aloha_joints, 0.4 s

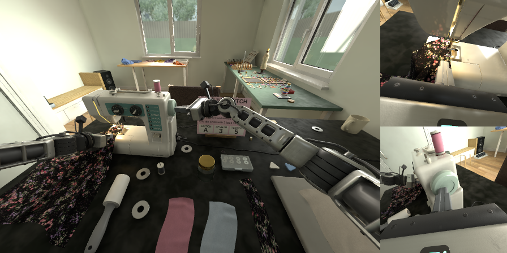R joints 69 14 -64 68 -75 33 -44, 606 108 234, 34 91 -25, 94 -35 1, 0. L joints 89 76 -117 94 10 -16 -97, 567 444 94, 87 0 -50, -3 -100 -5, 0. Torso joints 337. Base. Head 6 34. Camera 127 7 478, 82 8 -56, 10 -99 0
[1.555, 1.328, -2.036, 1.639, 0.182, -0.286, -1.692, 0.00, 1.204, 0.239, -1.113, 1.182, -1.304, 0.582, -0.764, 0.00, 0.337, 0.000, 0.000, 0.000, 0.100, 0.601]

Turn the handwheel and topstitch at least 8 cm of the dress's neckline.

[1.553, 1.322, -2.038, 1.631, 0.185, -0.282, -1.691, 0.00, 1.160, 0.133, -1.044, 0.968, -1.228, 0.651, -0.987, 0.00, 0.336, 0.000, 0.000, 0.000, 0.100, 0.599]
